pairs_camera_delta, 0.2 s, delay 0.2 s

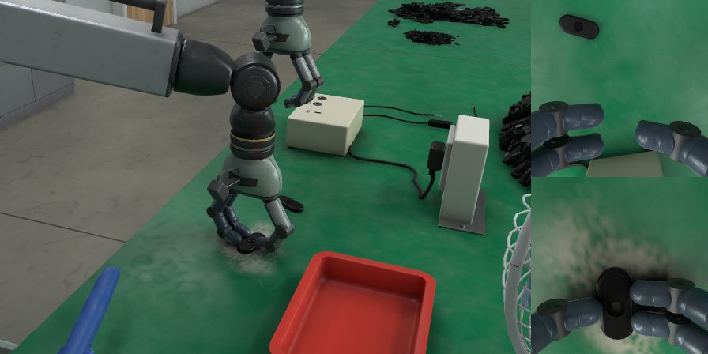R -23 97 875, -4 89 45, -83 -27 48, 18, tips 0 -20 130, 12 15 131, -12 15 131. L 29 -122 1007, -1 91 42, -83 -24 51, 20, tips 0 19 129, 12 -18 131, -12 -18 131. Camera 475, 4 -90 -44

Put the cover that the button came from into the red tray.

R: position x=+2 y=-16 z=-11 grip=-15 thumb thumb_x=+0 thumb_y=+10 thumb_z=-5 index index_x=+0 index_y=-7 index_z=-4 middle middle_x=+0 middle_y=-8 middle_z=-4 | L: position x=+0 y=+0 z=+0 grip=+1 thumb thumb_x=+0 thumb_y=+0 thumb_z=+0 index index_x=+0 index_y=+0 index_z=+0 middle middle_x=+0 middle_y=+0 middle_z=+0
